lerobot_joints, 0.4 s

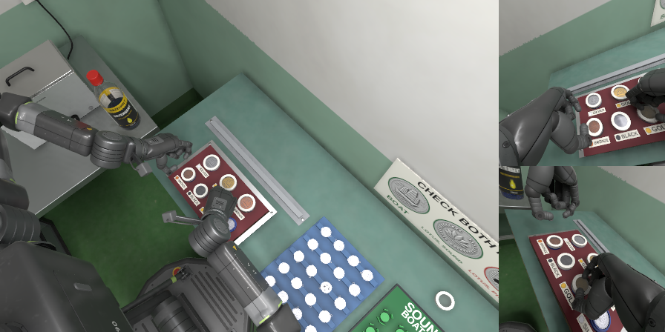R joints 58 17 -82 111 34 -67 63, 363 112 22, -14 21 -97, 83 56 0, 10, tips 17 29 107, 17 65 109, 7 43 70, -10 40 62, -21 40 56. L joints 97 80 -116 139 36 -56 92, 370 253 83, 4 -24 -97, -99 -17 0, 14, tips 17 -26 106, 17 -68 108, 6 -44 74, -10 -40 66, -22 -39 60. Torso joints 278. Base. Camera 337 -203 911, 19 35 -92, 76 -64 -9
{"right_j1.pos": 58.5, "right_j2.pos": 17.0, "right_j3.pos": -82.2, "right_j4.pos": 110.7, "right_j5.pos": 33.5, "right_j6.pos": -66.7, "right_j7.pos": 63.0, "right_grip.pos": 10, "right_thumb_x.pos": 17.4, "right_thumb_y.pos": 29.3, "right_thumb_z.pos": 107.5, "right_index_x.pos": 17.3, "right_index_y.pos": 65.1, "right_index_z.pos": 108.9, "right_middle_x.pos": 6.7, "right_middle_y.pos": 43.1, "right_middle_z.pos": 69.7, "right_ring_x.pos": -10.2, "right_ring_y.pos": 40.3, "right_ring_z.pos": 61.7, "right_little_x.pos": -21.1, "right_little_y.pos": 40.0, "right_little_z.pos": 55.7, "left_j1.pos": 97.5, "left_j2.pos": 79.9, "left_j3.pos": -116.1, "left_j4.pos": 139.4, "left_j5.pos": 35.9, "left_j6.pos": -55.7, "left_j7.pos": 92.0, "left_grip.pos": 15, "left_thumb_x.pos": 16.9, "left_thumb_y.pos": -26.3, "left_thumb_z.pos": 106.5, "left_index_x.pos": 17.2, "left_index_y.pos": -67.9, "left_index_z.pos": 108.1, "left_middle_x.pos": 6.1, "left_middle_y.pos": -43.5, "left_middle_z.pos": 74.0, "left_ring_x.pos": -9.9, "left_ring_y.pos": -40.0, "left_ring_z.pos": 66.2, "left_little_x.pos": -21.6, "left_little_y.pos": -39.1, "left_little_z.pos": 59.9, "t1.pos": 278.3, "forward.pos": 0.0, "left.pos": 0.0, "turn_left.pos": 0.0}

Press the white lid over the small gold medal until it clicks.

{"right_j1.pos": 60.8, "right_j2.pos": 22.5, "right_j3.pos": -78.0, "right_j4.pos": 115.8, "right_j5.pos": 36.5, "right_j6.pos": -71.4, "right_j7.pos": 66.1, "right_grip.pos": 46, "right_thumb_x.pos": 14.7, "right_thumb_y.pos": 7.5, "right_thumb_z.pos": 117.3, "right_index_x.pos": 15.3, "right_index_y.pos": 86.0, "right_index_z.pos": 118.5, "right_middle_x.pos": 6.4, "right_middle_y.pos": 43.2, "right_middle_z.pos": 74.5, "right_ring_x.pos": -10.2, "right_ring_y.pos": 40.2, "right_ring_z.pos": 65.7, "right_little_x.pos": -21.1, "right_little_y.pos": 40.0, "right_little_z.pos": 58.7, "left_j1.pos": 97.4, "left_j2.pos": 79.7, "left_j3.pos": -116.1, "left_j4.pos": 139.4, "left_j5.pos": 35.8, "left_j6.pos": -55.9, "left_j7.pos": 92.2, "left_grip.pos": 16, "left_thumb_x.pos": 16.9, "left_thumb_y.pos": -26.2, "left_thumb_z.pos": 106.5, "left_index_x.pos": 17.2, "left_index_y.pos": -67.7, "left_index_z.pos": 108.1, "left_middle_x.pos": 6.1, "left_middle_y.pos": -43.6, "left_middle_z.pos": 74.2, "left_ring_x.pos": -9.9, "left_ring_y.pos": -40.0, "left_ring_z.pos": 65.4, "left_little_x.pos": -21.4, "left_little_y.pos": -39.1, "left_little_z.pos": 60.0, "t1.pos": 279.0, "forward.pos": 0.1, "left.pos": 0.0, "turn_left.pos": 0.0}
